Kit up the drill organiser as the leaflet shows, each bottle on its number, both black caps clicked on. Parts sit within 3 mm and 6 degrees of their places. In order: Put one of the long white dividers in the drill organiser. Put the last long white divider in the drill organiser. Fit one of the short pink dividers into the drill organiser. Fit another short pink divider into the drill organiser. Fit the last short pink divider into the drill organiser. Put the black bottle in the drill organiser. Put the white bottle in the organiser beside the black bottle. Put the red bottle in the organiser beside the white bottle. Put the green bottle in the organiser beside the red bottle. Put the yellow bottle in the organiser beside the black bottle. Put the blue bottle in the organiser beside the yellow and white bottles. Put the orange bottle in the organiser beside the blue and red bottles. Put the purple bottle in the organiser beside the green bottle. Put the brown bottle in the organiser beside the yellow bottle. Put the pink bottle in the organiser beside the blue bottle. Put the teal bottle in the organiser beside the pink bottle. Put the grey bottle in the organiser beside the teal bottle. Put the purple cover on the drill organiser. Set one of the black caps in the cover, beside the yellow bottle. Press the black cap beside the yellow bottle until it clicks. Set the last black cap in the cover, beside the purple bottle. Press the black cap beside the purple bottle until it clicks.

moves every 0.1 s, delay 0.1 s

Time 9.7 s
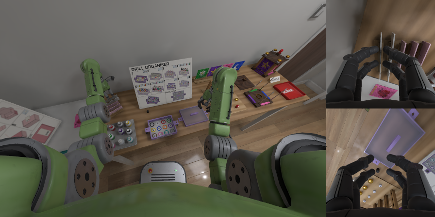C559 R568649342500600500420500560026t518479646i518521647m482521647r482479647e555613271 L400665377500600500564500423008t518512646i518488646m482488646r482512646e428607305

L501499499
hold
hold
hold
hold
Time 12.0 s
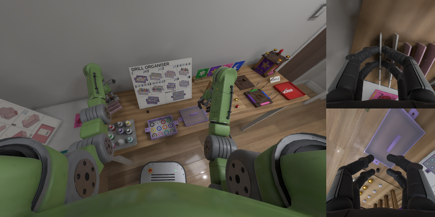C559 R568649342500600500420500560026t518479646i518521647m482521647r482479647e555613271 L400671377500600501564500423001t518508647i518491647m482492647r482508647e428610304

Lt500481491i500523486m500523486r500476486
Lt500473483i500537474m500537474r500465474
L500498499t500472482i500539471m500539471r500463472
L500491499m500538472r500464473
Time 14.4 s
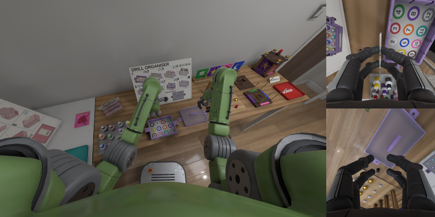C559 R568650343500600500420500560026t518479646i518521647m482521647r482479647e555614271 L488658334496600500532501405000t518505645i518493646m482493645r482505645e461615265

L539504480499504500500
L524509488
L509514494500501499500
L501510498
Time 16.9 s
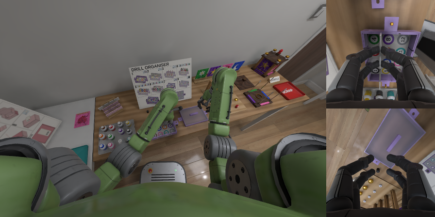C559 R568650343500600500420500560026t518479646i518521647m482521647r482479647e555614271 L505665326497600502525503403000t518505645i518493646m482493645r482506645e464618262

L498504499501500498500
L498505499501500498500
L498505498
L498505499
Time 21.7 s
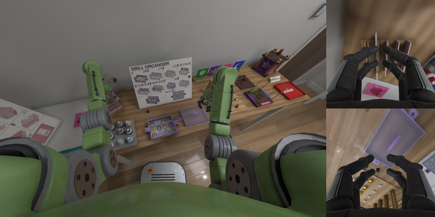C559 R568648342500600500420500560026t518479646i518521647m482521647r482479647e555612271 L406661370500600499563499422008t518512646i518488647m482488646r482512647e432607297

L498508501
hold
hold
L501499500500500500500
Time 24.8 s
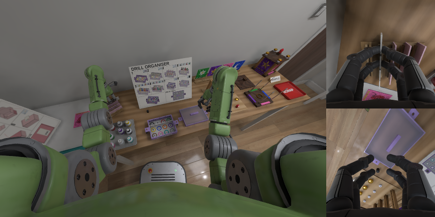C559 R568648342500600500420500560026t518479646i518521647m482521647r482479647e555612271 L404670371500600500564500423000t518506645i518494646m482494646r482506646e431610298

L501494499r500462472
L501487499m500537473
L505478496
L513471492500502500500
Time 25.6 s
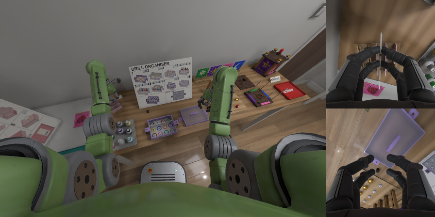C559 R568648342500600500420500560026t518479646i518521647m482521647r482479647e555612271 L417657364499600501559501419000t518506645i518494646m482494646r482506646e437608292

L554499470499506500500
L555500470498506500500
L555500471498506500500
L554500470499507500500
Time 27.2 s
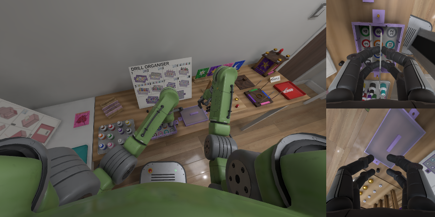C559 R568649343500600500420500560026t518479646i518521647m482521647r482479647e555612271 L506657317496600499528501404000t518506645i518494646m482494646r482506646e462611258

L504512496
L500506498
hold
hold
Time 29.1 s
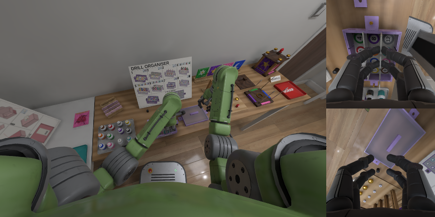C559 R568648343500600500420500560026t518479646i518521647m482521647r482479647e555612271 L508663316497600500528501404000t518506645i518494646m482494646r482506646e462615257

L499505499501500498500
L498505499501500498500
L498505499
L499505499500500499500
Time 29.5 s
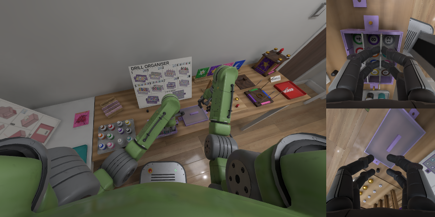C559 R568648343500600500420500560026t518479646i518521647m482521647r482479647e555612271 L508665316499600501527502404000t518506645i518494646m482494646r482506646e461616256

L499505499500500499500
L499505499
L499505499
L499505499
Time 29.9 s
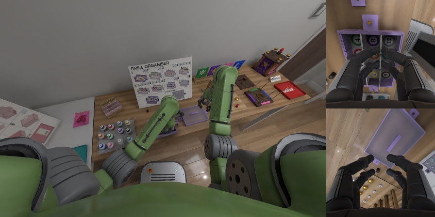C559 R568648343500600500420500560026t518479646i518521647m482521647r482479647e555612271 L507667316500600501527501404000t518506645i518494646m482494646r482506646e461618256

L499505499
L499505499
L500503499
hold
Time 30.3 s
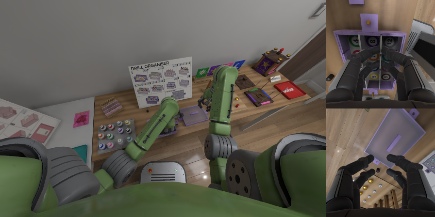C559 R568648343500600500420500560026t518479646i518521647m482521647r482479647e555612271 L507669316499600501527501404000t519506645i518494646m482494646r482506646e461619255

hold
L499500499t500481489i500530481m500530481r500470481
L499499499t500493497i500511495m500511495r500489495
Lt500501500i500499500m500499500r500501500
Lt500501500i500499500
Lt500501500i500499500m500499500r500501500
Lt500502500i500499500m500499500r500501500
Lt500504500i500495500m500495500r500505500
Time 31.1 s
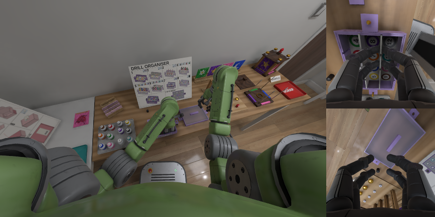C559 R568648343500600500420500560026t518479646i518521647m482521647r482479647e555612271 L507669316500600501527501404001t519509646i518491646m482491646r482509646e461619255

Lt500506500i500494500m500494500r500506500
Lt500504500i500495500m500495500
L500498499t500500501i500499500m500500501r500501500
L500491499i500501500m500502500r500499500
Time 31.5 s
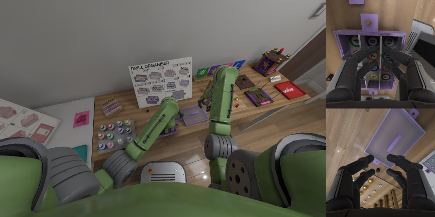C559 R568648343500600500420500560026t518479646i518521647m482521647r482479647e555612271 L507669316500600501527501404012t519514646i518486646m482486646r482514647e461619255

L498484500i500502500m500502500
L488479504500499500500
L476478510500497500500
L461484517500495500500
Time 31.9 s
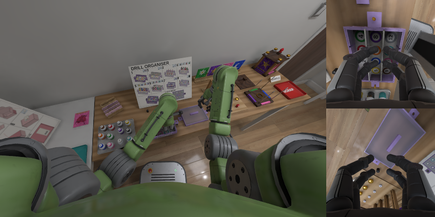C559 R568648343500600500420500560026t518479646i518521647m482521647r482479647e555612271 L504662318500600502528502404009t519512647i518488646m482488647r482513646e460616255

L449492523500494500500
L444497526500494500500
L443499526500494501500
L443500525500493501500
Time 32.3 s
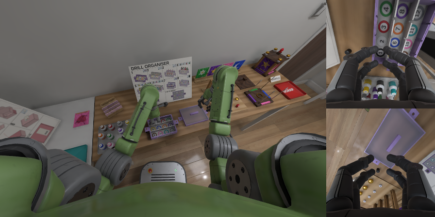C559 R568648343500600500420500560026t518479646i518521647m482521647r482479647e555612272 L483659328501600501536501407008t519512647i518488646m482488647r482513646e457614256

L442500525500493501500
L442500526500493501500
L443499526500493501500
L443500526501492501500
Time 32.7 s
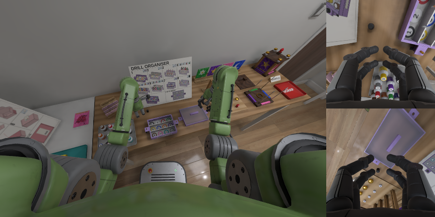C559 R568648343500600500420500560026t518479646i518521647m482521647r482479647e555612271 L458659339500600500546500411008t519512647i518488646m482488647r482513646e453613263

L443500527501492501500
L443499526501493501500
L442499526501494501500
L443499526501494501500
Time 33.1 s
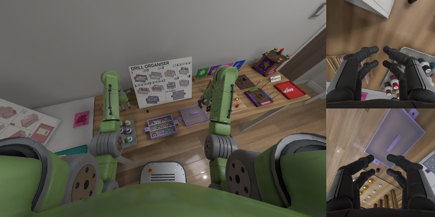C559 R568648343500600500420500560026t518479646i518521647m482521647r482479647e555612271 L434659350500600500555500417008t519512647i518488646m482488647r482513646e447612274

L444499526500494501500
L450500524501494501500
L458502520501495501500
L473507512
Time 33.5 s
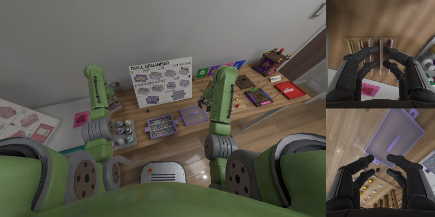C559 R568648343500600500420500560026t518479646i518521647m482521647r482479647e555612271 L412660360501600499562499422008t519512647i518488646m482488647r482513646e437608287

L487511505
L497509501
hold
hold
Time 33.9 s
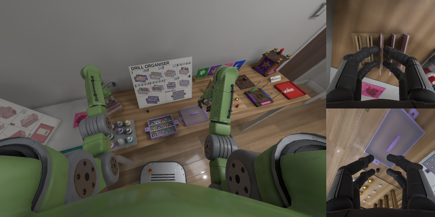C559 R568648342500600500420500560026t518479646i518521647m482521647r482479647e555612271 L406664363500600500563500423008t519512647i518488646m482488647r482513646e433608291

hold
hold
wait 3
L501498499
hold
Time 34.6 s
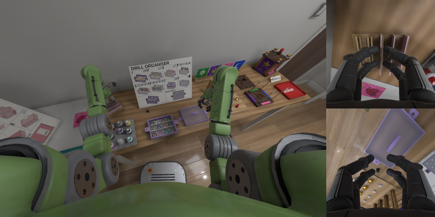C559 R568648343500600500420500560026t518479646i518521647m482521647r482479647e555612271 L406663363500600500563500423008t519512647i518488646m482488647r482513646e433609291

hold
L500500499
L500503499
L500509499
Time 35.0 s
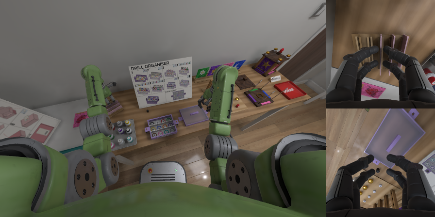C559 R568648343500600500420500560026t518479646i518521647m482521647r482479647e555612271 L406663363500600500563500423008t519512647i518488646m482488647r482513646e433609291

L501512499
L501511500
L501508499
L500503499
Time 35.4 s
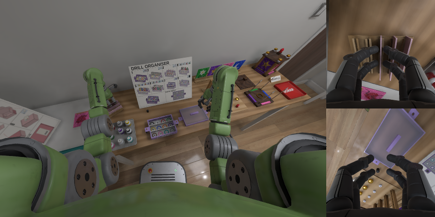C559 R568648343500600500420500560026t518479646i518521647m482521647r482479647e555612271 L406668363500600500563500423008t519512647i518488646m482488647r482513646e433611291

hold
hold
hold
Lt500494500i500505500m500505500r500495500
hold
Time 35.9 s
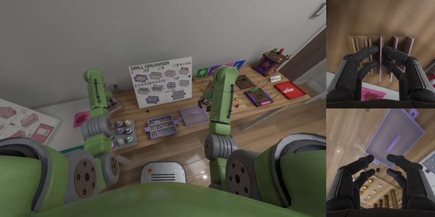C559 R568648343500600500420500560026t518479646i518521647m482521647r482479647e555612271 L406669363500600500563500423008t519512647i518488646m482488647r482513646e433611291

Lt500494500i500505500m500505500r500495500
Lt500499500i500502500m500505500r500495500
Lt500493497i500508497m500508497r500492497
Lt500482490i500524486m500523486r500477487
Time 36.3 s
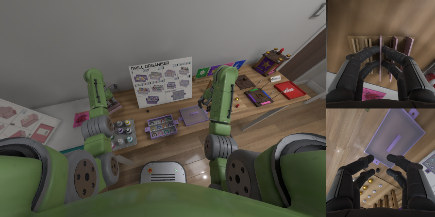C559 R568648343500600500420500560026t518479646i518521647m482521647r482479647e555612271 L406669363500600500563500423001t519508648i518491647m482492647r482508647e433611291

Lt500473483i500537475m500536475r500465475
Lt500471481i500539471m500538471r500462472
Li500538472r500463473
Lt500473482m500537472
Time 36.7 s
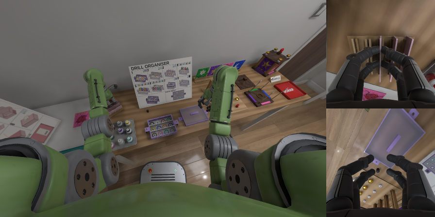C559 R568648343500600500420500560026t518479646i518521647m482521647r482479647e555612271 L406669363500600500563500423000t519505646i518493646m482494646r482506646e433611291

Lm500537473
hold
hold
hold
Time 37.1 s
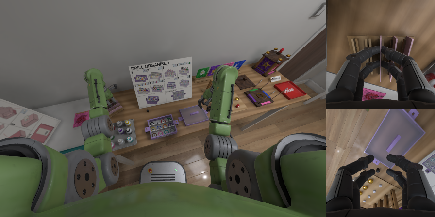C559 R568648343500600500420500560026t518479646i518521647m482521647r482479647e555612271 L406669363500600500563500423000t519505646i518493646m482494646r482506646e433611291

hold
hold
L500491499
L502482498500502500500
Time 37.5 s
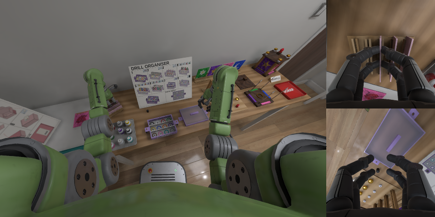C559 R568648343500600500420500560026t518479646i518521647m482521647r482479647e555612271 L406669363500600500563500423000t519505646i518493646m482494646r482506646e433611291

L509474493500509500500
L519470487500517500500
L533476479500524501500
L545486472499529501500
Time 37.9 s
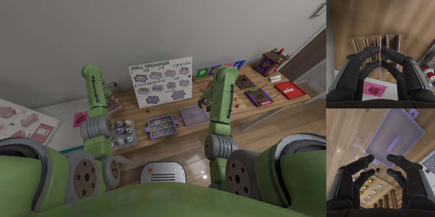C559 R568648342500600500420500560026t518479646i518521647m482521647r482479647e555612271 L410659360500600500553501415000t519505646i518493646m482494646r482506646e436608288

L549494469499531500500
L548497469499532500500
L547500470499533500500e518511470
Re500500501 L546500471499533500500e516512472
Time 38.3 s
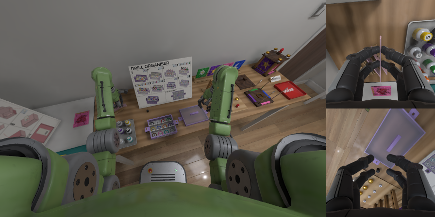C559 R568648343500600500420500560026t518479646i518521647m482521647r482479647e555612271 L429655349498600501511501401000t519505646i518493646m482494646r482506646e445611275

L545501472500533500500
L544500472500532500500
L544500471499532500500
L545500471499533500500
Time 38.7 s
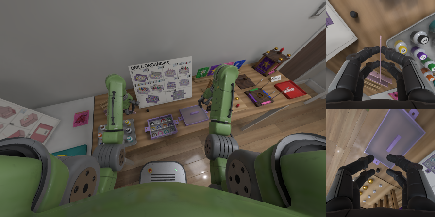C559 R568647343500600500420500560026t518479646i518521647m482521647r482479647e555611271 L448654337498600503464502407000t519505646i518493646m482494646r482506646e451615262

L546501470500533500500
L547500469500533500500
L549500468500533500500
L549501468500531500500
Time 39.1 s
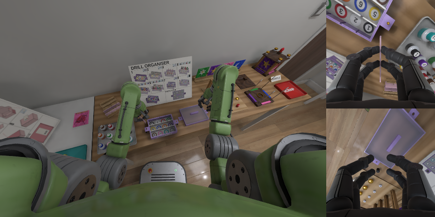C559 R568647343500600500420500560026t518479646i518521647m482521647r482479647e555611271 L468654325498600504425501434000t519505646i518493646m482494646r482506646e453617251

L545502470500527499500
L538504474500523499500
L525510483499514499500
L511515492499506499500
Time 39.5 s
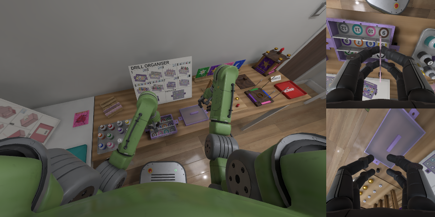C559 R568647343500600500420500560026t518479646i518521647m482521647r482479647e555611272 L487655313499600506405501469000t519505646i518493646m482494646r482506646e452618246

L503510498
hold
L500500499
hold
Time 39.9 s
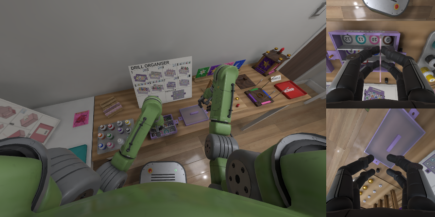C559 R568647343500600500420500560026t518479646i518521647m482521647r482479647e555611272 L490659312500600505403502474000t519505646i518493646m482494646r482506646e452620245

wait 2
L499501499500501500500
L499502500
L499503500499501499500
L499504499
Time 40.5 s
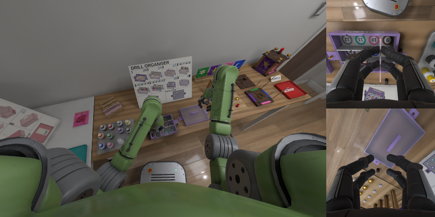C559 R568647343500600500420500560026t518479646i518521647m482521647r482479647e555611272 L490660312500600505403502475000t519505646i518493646m482494646r482506646e452621245

L499504498
L500503498
L500503498499500500500
L500503499498500500500
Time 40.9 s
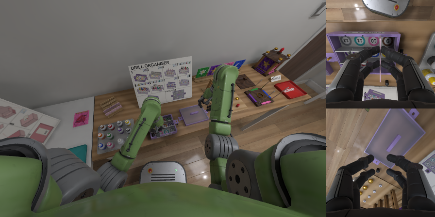C559 R568647343500600500420500560026t518479646i518521647m482521647r482479647e555611272 L490662311501600504403502476000t519505646i518493646m482494646r482506646e452621245

L499504500498500499500
L499505500498500499500
L499505500
L500505500499500500500
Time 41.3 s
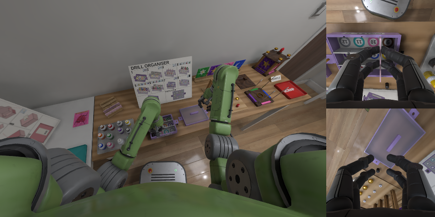C559 R568647343500600500420500560026t518479646i518521647m482521647r482479647e555611271 L490663312502600501403502475000t519505646i518493646m482494646r482506646e453622246

L500505500
L499506500
L499506499
L500505499
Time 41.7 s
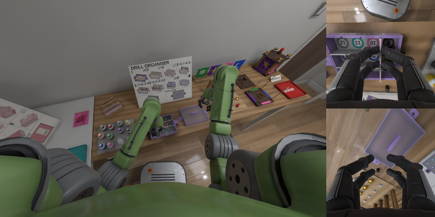C559 R568647343500600500420500560026t518479646i518521647m482521647r482479647e555611272 L490666312502600499403502475000t519505646i518493646m482494646r482506646e453623246

L500504499
L500504499
L500503499
hold
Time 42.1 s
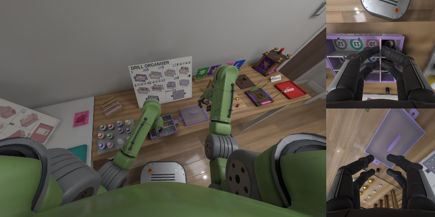C559 R568647343500600500420500560026t518479646i518521647m482521647r482479647e555611272 L490668312502600500403502475000t519505646i518493646m482494646r482506646e453624246

L499501499
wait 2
L499500499t500483491i500526485m500525486r500476486
L499499499t500497499i500505498m500505498r500495498
Lt500501500i500499500m500499500r500501500
Lt500501500i500499500m500499500r500501500
Lt500502499i500499499m500499499r500501499
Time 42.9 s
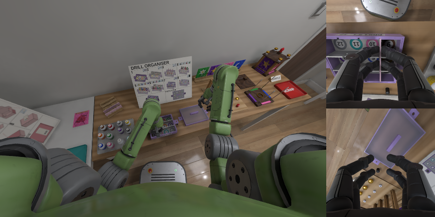C559 R568647343500600500420500560026t518479646i518521647m482521647r482479647e555611272 L489668312502600500403502475000t519507647i518491646m482492646r482508646e453624246

Lt500502499i500499499m500498499r500502499
Lt500506500i500495500m500495500r500506500
Li500494501m500494501
L500498499t500502501i500498501m500498501r500502501
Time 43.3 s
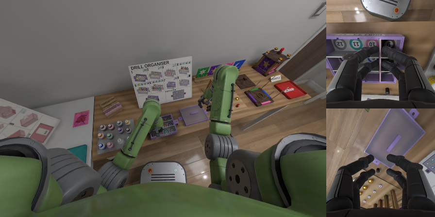C559 R568647343500600500420500560026t518479646i518521647m482521647r482479647e555611271 L489668312502600500403502475007t519511646i518488646m482488646r482511646e453624246

L500492499i500501500
Re500499500 L498484500i500502500e502496503
L490478504500504500500m500501500
L479477509500508500500
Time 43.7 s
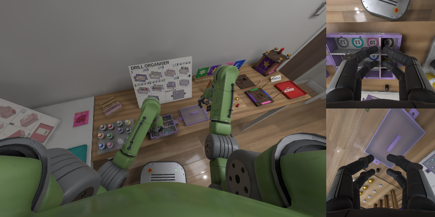C559 R568647343500600500420500560026t518479646i518521647m482521647r482479647e555610271 L489664312502600500403502476009t519512647i518487646m482487647r482512646e453623246

L464484516500513500500
L452492522500517501500
L447497525500519501500e499497513
L445499525501521501500e498496515
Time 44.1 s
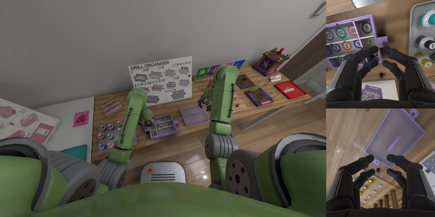C559 R568647343500600500420500560026t518479646i518521647m482521647r482479647e555610272 L472658320502600499400502497008t519512647i518488647m482488647r482512646e453620249

L444500525501522501500e496497518
L444500525501523502500e494498522
L445499525501523502500e491497524
L445500525501523501500e489495526
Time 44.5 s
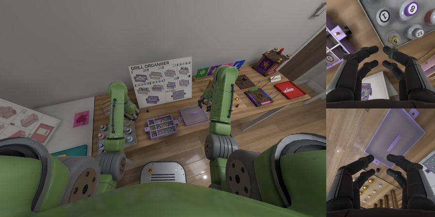C559 R568647343500600500420500560026t518479646i518521647m482521647r482479647e555611271 L448659331502600498404502530008t519512647i518488647m482488647r482512646e451619257

L444500526502523501500e486494528
L445499526502522502500
L445499525502521502500
L446500524501520502500
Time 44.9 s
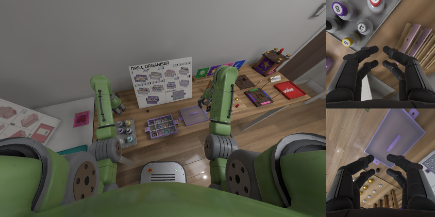C559 R568648343500600500420500560026t518479646i518521647m482521647r482479647e555611271 L425659342501600499419502559008t519512647i518488647m482488647r482512646e445617269

L452501522501517501500
L460502519502513501500
L475507512502508501500
L489511505501504501500
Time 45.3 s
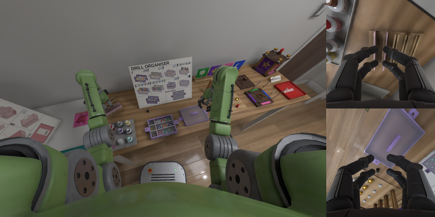C559 R568648343500600500420500560026t518479646i518521647m482521647r482479647e555611271 L406660350501600499435501576008t519512647i518488647m482488647r482512646e435617281

L498508501
hold
hold
hold
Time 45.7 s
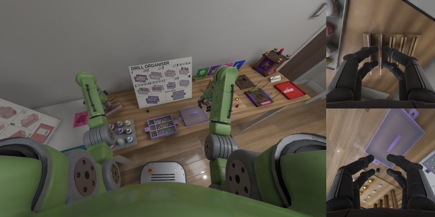C559 R568648343500600500420500560026t518479646i518521647m482521647r482479647e555611271 L404663351501600500436501577008t519512647i518488647m482488647r482512646e434619283

L499507500
L499513500
L499513499500499501500
L500510499
